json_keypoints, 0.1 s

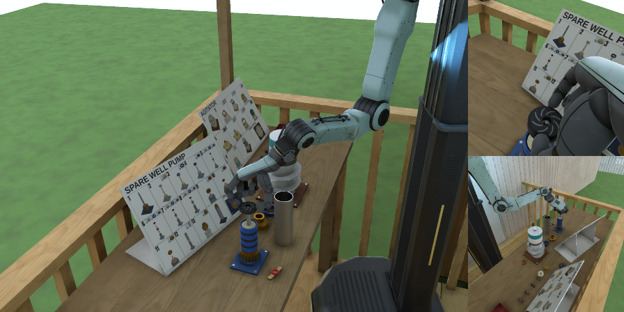R 538 378 204, 10 37 -92, 98 -20 3, 28, tips 22 24 129, 22 89 131, 8 54 76, -14 51 68. Base. Camera 474 1443 994, 8 -86 -50, -100 -7 -4
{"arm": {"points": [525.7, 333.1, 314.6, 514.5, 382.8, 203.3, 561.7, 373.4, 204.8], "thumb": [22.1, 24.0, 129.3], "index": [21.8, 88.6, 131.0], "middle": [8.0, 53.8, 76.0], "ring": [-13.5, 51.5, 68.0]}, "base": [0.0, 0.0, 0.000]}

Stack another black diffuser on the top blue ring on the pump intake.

{"arm": {"points": [526.0, 332.3, 309.5, 522.3, 380.5, 198.4, 554.7, 374.0, 199.4], "thumb": [22.1, 31.9, 126.5], "index": [23.0, 79.6, 127.8], "middle": [8.0, 53.8, 75.9], "ring": [-13.5, 50.9, 68.5]}}
